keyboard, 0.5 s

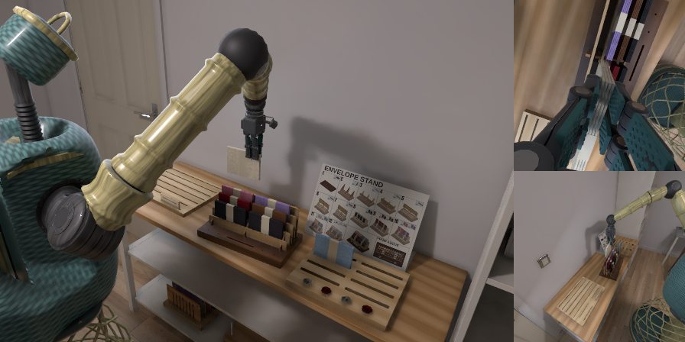R 6 605 1332, 0 100 -1, -49 -1 -87, 12. Base. Camera 1744, 1 45 89, 100 -3 0

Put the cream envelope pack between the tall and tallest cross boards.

> a10 f41 w11 x12
